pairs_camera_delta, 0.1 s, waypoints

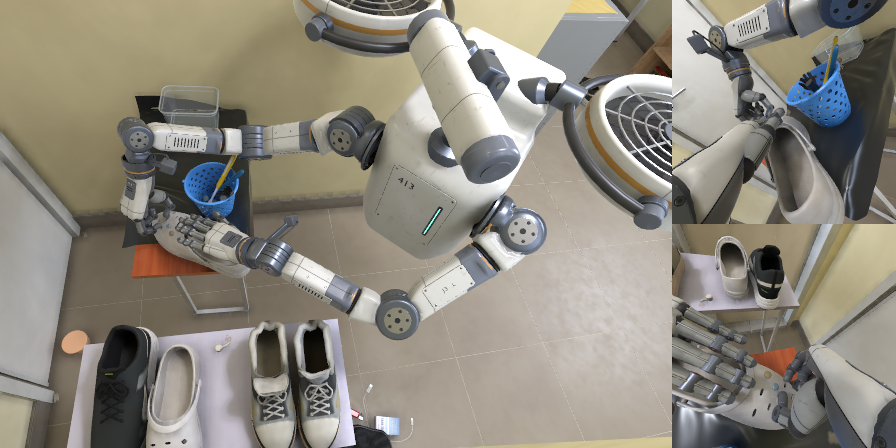R -405 -5 931, 23 44 87, -54 80 -26, 6, tips 17 32 106, 18 62 108, 6 43 74, -10 40 66, -22 39 59. L -273 57 933, -41 35 84, 77 63 11, 28, tips 55 -104 74, 27 -141 101, 4 -153 102, -18 -145 97, -40 -122 87. Camera 931, 13 -50 -85

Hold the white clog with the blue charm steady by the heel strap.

R: position x=+0 y=+0 z=+0 rotation rx=+0.1 ry=-0.1 rz=-0.1 grip=-1 thumb thumb_x=+0 thumb_y=+0 thumb_z=+0 index index_x=+0 index_y=+0 index_z=+0 middle middle_x=+0 middle_y=+0 middle_z=+0 ring ring_x=+0 ring_y=+0 ring_z=+0 little little_x=+0 little_y=+0 little_z=+0 | L: position x=-3 y=+12 z=+19 rotation rx=+0.0 ry=-0.1 rz=+0.0 grip=+1 thumb thumb_x=+0 thumb_y=+0 thumb_z=+0 index index_x=+0 index_y=-3 index_z=-4 middle middle_x=+0 middle_y=+0 middle_z=+0 ring ring_x=+0 ring_y=-1 ring_z=-1 little little_x=+0 little_y=-2 little_z=-2
